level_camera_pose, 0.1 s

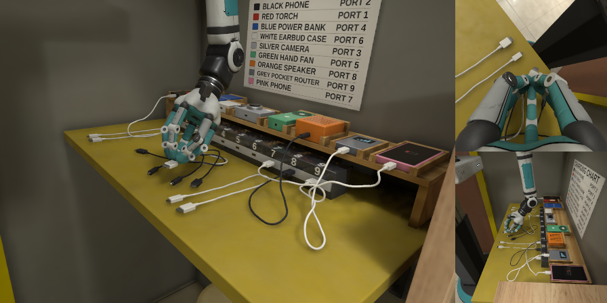R -92 232 610, -35 77 -54, -67 19 71, 9, tips 0 -12 146, 10 -3 145, 8 10 145, -6 11 146, -11 -4 146. Base. Camera 300, 2 34 94, 100 -5 0
R477558403465577446433519571009t500500500i500500500m500500500r500500500l500500500 B500500500

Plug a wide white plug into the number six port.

R480561396470577443426520565000t500503499i498500500m498498499r501496498l504502498
